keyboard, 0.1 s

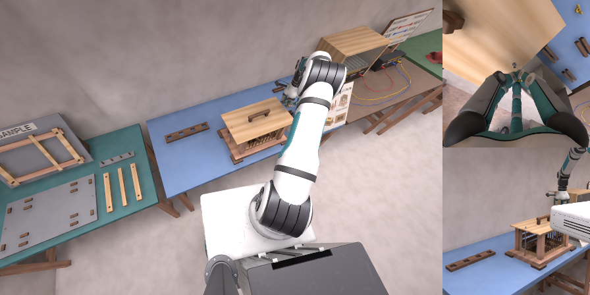R 394 756 729, 0 100 0, 98 0 19, 8, tips 0 -6 146, 9 -2 150, 9 13 146, -8 13 145, -10 -1 147. Base. Camera 1004, 0 87 50, 100 0 0

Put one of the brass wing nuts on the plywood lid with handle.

> a4 f1 x8
